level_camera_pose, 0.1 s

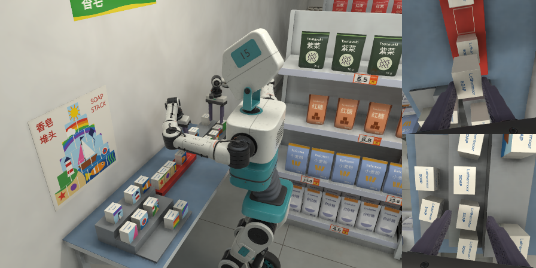R 77 893 1836, 0 100 0, -85 0 52, 66. L -122 887 1591, 14 95 27, -91 1 42, 46. Base. Camera 1059, -1 48 88, 100 2 0
R519723709500600500415500552066 L469722648514595527409501542046 B500500500

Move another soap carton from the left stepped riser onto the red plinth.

R521724712500600501415500553066 L470722653513595528409500542040
